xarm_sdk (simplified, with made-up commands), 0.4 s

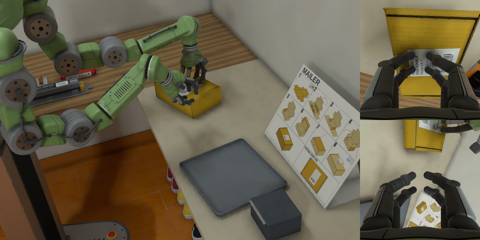R 571 125 177, 49 42 -77, 54 55 64, 15, tips 18 -15 147, 18 16 147, -18 16 146, -18 -16 147. L 595 345 95, 0 1 -100, -79 -61 -1, 21, tips 18 19 146, 18 -18 146, -18 -17 146, -18 19 147. Base. Camera 563 -1337 1134, -2 81 -59, 99 -5 -10
right.set_servo_cartesian([571.4, 125.1, 177.5, 140.0, 2.5, 133.3])
right.set_gripper_position(100)
right.move_thumb(18.4, -15.3, 146.8)
right.move_index(18.4, 15.6, 146.6)
right.move_middle(-18.4, 16.0, 146.3)
right.move_ring(-18.4, -15.8, 146.6)
left.set_servo_cartesian([594.8, 345.3, 95.5, -179.7, 0.3, -52.2])
left.set_gripper_position(141)
left.move_thumb(18.5, 19.1, 146.4)
left.move_index(18.4, -17.8, 146.2)
left.move_middle(-18.4, -17.5, 146.3)
left.move_ring(-18.4, 19.1, 146.6)
base.move(0.0, 0.0, 0.0)

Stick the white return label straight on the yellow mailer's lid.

right.set_servo_cartesian([572.3, 125.9, 176.7, 140.0, 2.5, 133.3])
right.move_index(18.4, 16.1, 146.3)
right.move_middle(-18.4, 16.1, 146.3)
right.move_ring(-18.4, -15.7, 147.1)
left.set_servo_cartesian([590.6, 342.3, 102.5, -180.0, 0.2, -52.2])
left.set_gripper_position(152)
left.move_thumb(18.5, 19.5, 146.5)
left.move_index(18.4, -19.8, 146.8)
left.move_middle(-18.4, -19.7, 146.2)
left.move_ring(-18.4, 19.2, 146.6)
base.move(0.1, 0.1, 0.0)
